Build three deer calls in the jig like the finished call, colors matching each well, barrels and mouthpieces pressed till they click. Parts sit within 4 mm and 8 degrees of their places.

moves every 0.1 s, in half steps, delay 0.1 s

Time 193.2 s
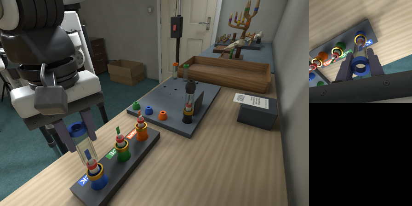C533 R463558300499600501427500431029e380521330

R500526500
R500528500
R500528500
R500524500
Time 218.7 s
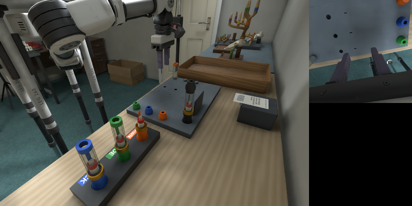C533 R507556412500600500447500415044e445508346

R543508607e590526567
R540512607
R539514605
R539516605
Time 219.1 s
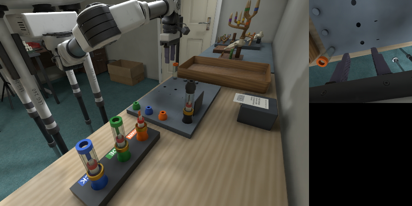C533 R516558435500600500448500415044e463511362

R539520602
R536526591
R525532564
R514536536
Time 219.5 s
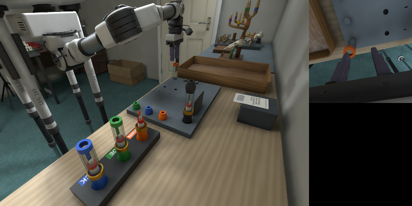C533 R523563457500600500448500415044e476513380

R508524515
R503508503501500501500
hold
hold
